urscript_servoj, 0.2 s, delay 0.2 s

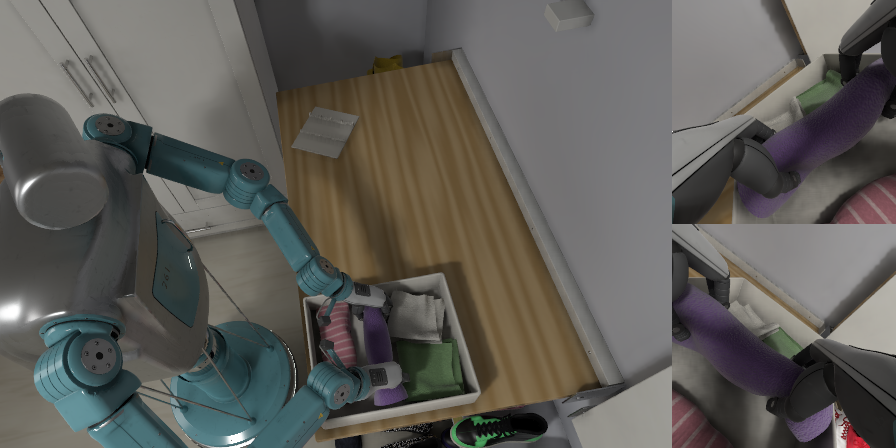R joints 34 46 -47 98 29 -54 50, 526 -255 841, 3 14 -99, 100 -4 3, 21, tips 15 28 125, 21 61 126, 4 67 125. L joints 62 -5 -86 62 21 -62 81, 532 -107 841, 2 -14 -99, -100 4 -2, 20, tips 15 -31 124, 21 -65 125, 4 -65 125. Torso joints 350. Base. Camera 478 -517 1915, 1 55 -84, 98 -18 -11
servoj([0.5970, 0.7994, -0.8250, 1.7053, 0.4979, -0.9397, 0.8764]) # right
rq_move(198) # right
set_thumb([0.015, 0.028, 0.125]) # right
set_index([0.021, 0.061, 0.126]) # right
set_middle([0.004, 0.067, 0.125]) # right
servoj([1.0866, -0.0898, -1.5000, 1.0871, 0.3674, -1.0842, 1.4143]) # left
rq_move(203) # left
set_thumb([0.015, -0.031, 0.124]) # left
set_index([0.021, -0.065, 0.125]) # left
set_middle([0.004, -0.065, 0.125]) # left
set_torso([0.350])
set_base([0.000, 0.000, 0.0000])

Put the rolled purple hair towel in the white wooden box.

servoj([0.5886, 0.7927, -0.8270, 1.6900, 0.4881, -0.9237, 0.8763]) # right
rq_move(207) # right
set_thumb([0.015, 0.030, 0.124]) # right
set_index([0.021, 0.058, 0.125]) # right
servoj([1.0758, -0.0926, -1.5026, 1.0737, 0.3571, -1.0713, 1.4165]) # left
rq_move(207) # left
